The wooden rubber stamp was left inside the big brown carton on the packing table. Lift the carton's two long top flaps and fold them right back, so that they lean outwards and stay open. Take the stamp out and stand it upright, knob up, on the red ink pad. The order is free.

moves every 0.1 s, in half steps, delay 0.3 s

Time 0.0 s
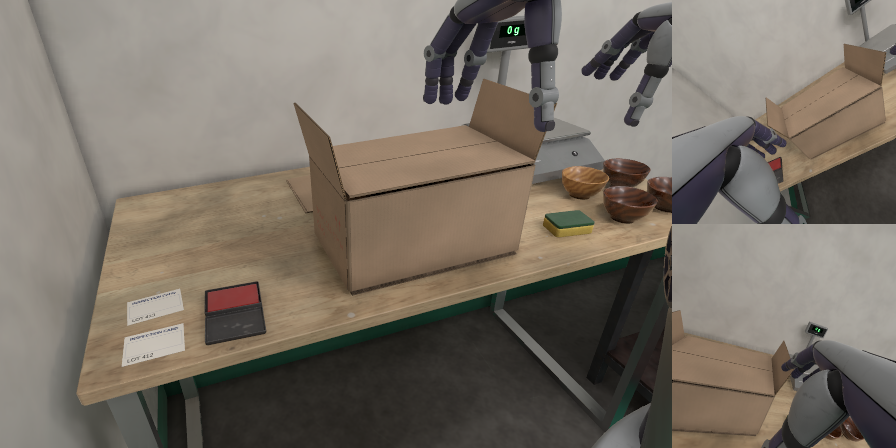C531 R594543406471592527504473596106t516488636i528615637m505616638r482616634 L540535366500600500546500411105t517512636i528385637m506384638r482384634

hold
R493502508507500504500
R483506520520498509500
R468512539533498515500
R453518553546496520500
R437524565550494518500
R423528576550494510500
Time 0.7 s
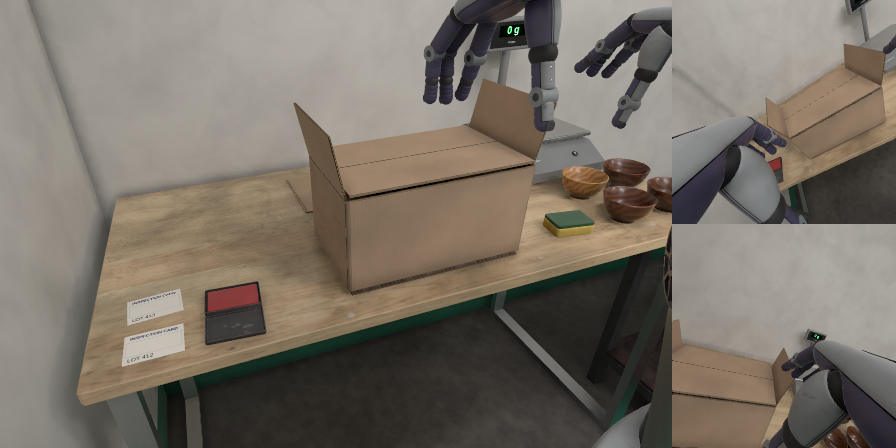C531 R591544410467587536504463593106t516488636i528615637m506616638r482616634 L540535366500600500546500411105t517512636i528385637m505384638r482384634

R416532581541492501500
R418534582531490495500
R416536585524490491500
R417536586520488486500
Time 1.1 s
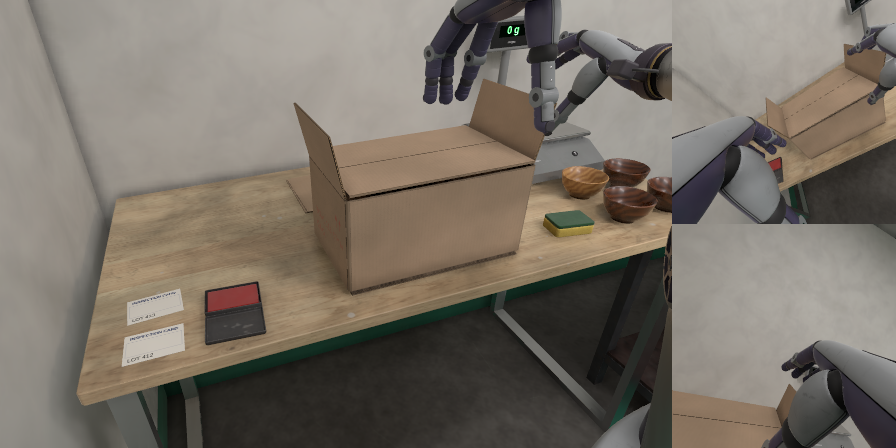C531 R574549428458564564505431572106t516488636i528615637m505616638r482616634 L540535366500600500546500411105t517512636i528385637m505384638r482384634

R419534587516486484500
R418534589516486484500
R423534585514486485500
R431532578513486486500
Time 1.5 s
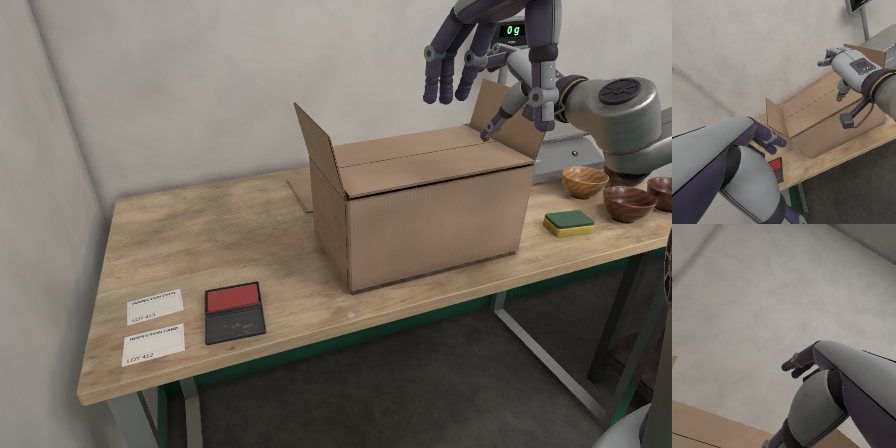C531 R558555445459559570493422562106t516488636i528615637m506616638r482616634 L540535366500600500546500411105t517512636i528385637m505384638r482384634

R445524563512490488500
R459516546509492492500
R477508528
R490504513
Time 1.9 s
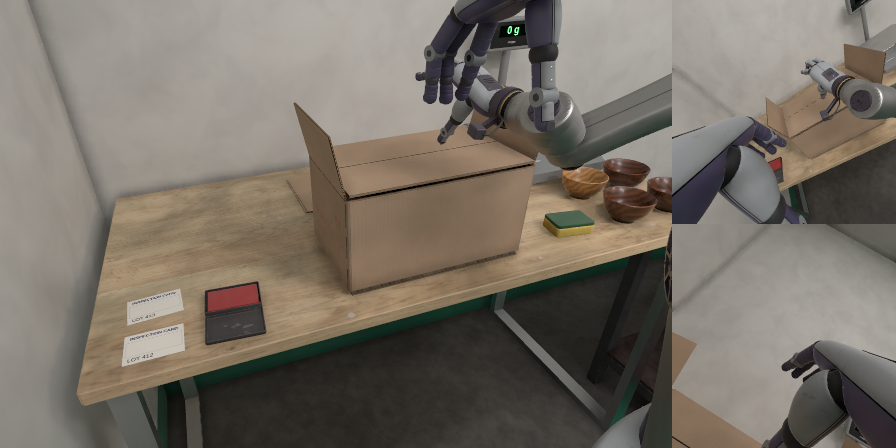C531 R541563464460557572476418551106t516488636i528615637m505616638r482616634 L540535366500600500546500411105t517512636i528385637m505384638r482384634

hold
hold
R499502502
R498520508503500499500
